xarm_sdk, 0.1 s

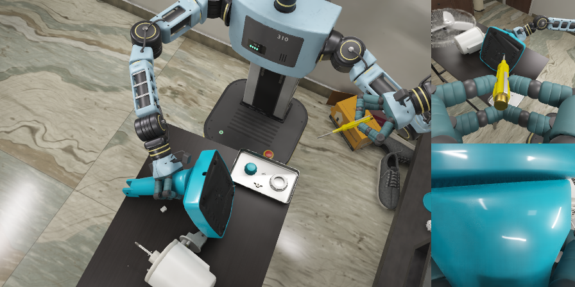R 697 -9 79, 50 67 -55, 82 -15 56, 16, tips 19 -17 110, 19 15 108, -19 9 107, -19 -9 107. L 427 313 349, 57 -67 -48, -74 -67 6, 6, tips 19 10 107, 19 -12 107, -19 -5 108, -19 5 108. Camera 1023 210 1157, -44 -17 -88, -46 89 5
right.set_servo_cartesian([696.6, -8.9, 79.2, 134.2, -38.6, 112.3])
right.set_gripper_position(125)
right.move_thumb(18.6, -17.5, 109.8)
right.move_index(18.6, 15.2, 107.7)
right.move_middle(-18.6, 9.0, 106.5)
right.move_ring(-18.6, -9.3, 106.5)
left.set_servo_cartesian([427.0, 313.5, 348.7, 173.1, -61.4, -41.8])
left.set_gripper_position(43)
left.move_thumb(18.6, 10.0, 106.9)
left.move_index(18.6, -11.9, 106.7)
left.move_middle(-18.6, -4.5, 107.7)
left.move_ring(-18.6, 4.5, 107.7)

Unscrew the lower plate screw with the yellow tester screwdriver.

right.set_servo_cartesian([695.8, -8.3, 80.5, 134.4, -38.7, 112.3])
right.set_gripper_position(131)
right.move_thumb(18.6, -19.5, 109.8)
right.move_index(18.6, 17.2, 107.7)
right.move_middle(-18.6, 11.0, 106.5)
right.move_ring(-18.6, -11.3, 106.5)
left.set_servo_cartesian([426.6, 313.5, 348.9, 173.2, -61.4, -41.8])
left.set_gripper_position(0)
left.move_thumb(18.7, -3.0, 96.9)
left.move_index(15.6, 7.1, 88.7)
left.move_middle(-18.6, 15.4, 87.3)
left.move_ring(-18.6, -15.4, 87.3)
